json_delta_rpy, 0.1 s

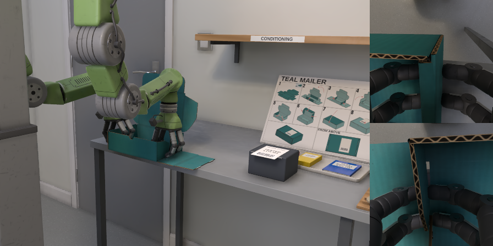R 442 -121 811, -5 -2 -100, 0 100 -2, 0, tips 15 -11 142, 18 3 132, -18 6 133, -18 -8 134. L 421 90 814, 0 -16 -99, 2 99 -16, 16, tips 18 17 128, 18 -15 126, -18 -13 126, -18 18 127. Base. Camera -557 -908 1211, 79 57 -22, 58 -81 2

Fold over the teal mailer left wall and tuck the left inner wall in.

{"right": {"position": {"x": 0.1, "y": 0.3, "z": 0.0}}, "left": {"position": {"x": -0.4, "y": 1.1, "z": -0.5}, "rotation": {"roll": -0.9, "pitch": 0.3, "yaw": 0.3}, "grip": 0.00, "thumb": {"thumb_x": 0.0, "thumb_y": -1.1, "thumb_z": -0.4}, "ring": {"ring_x": 0.0, "ring_y": -1.9, "ring_z": -0.3}}}
